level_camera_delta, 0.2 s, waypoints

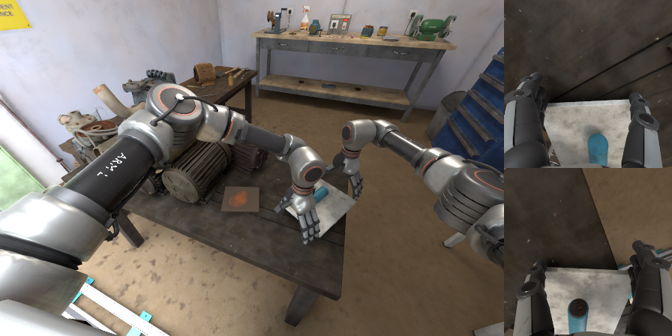R 344 557 529, 3 100 -3, 74 -5 -68, 126, tips 0 -76 145, 23 74 147, 0 74 147, -23 73 147. L 145 559 367, 2 100 -4, -51 4 86, 126, tips 0 75 145, 23 -74 147, 0 -74 147, -23 -74 147. Base. Camera 593, 0 66 75, 100 0 0

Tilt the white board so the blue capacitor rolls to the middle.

R496499497499498501500t500497499i500500500m500500500r500500500 L504497502500501498500t500502499r500502500 B500500500
